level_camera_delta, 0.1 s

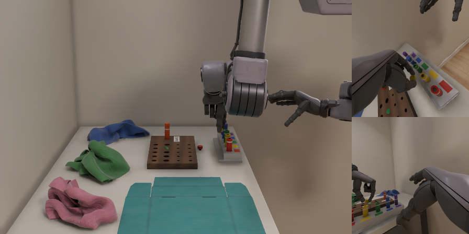R 360 401 1618, -89 44 -6, -36 -62 70, 96, tips 15 -12 123, 26 105 124, 5 106 125, -16 106 122, -40 102 103. L 145 435 1522, 0 100 0, -19 0 -98, 4, tips 15 -33 124, 22 -60 125, 5 -44 65, -12 -41 58, -27 -39 52. Base. Camera 533, 0 25 97, 100 0 0

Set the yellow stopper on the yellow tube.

R500500500t500500500i500500500m500500500r500500500 L522489495500500500496t501494499i499507498m500499500r500500500l500499499
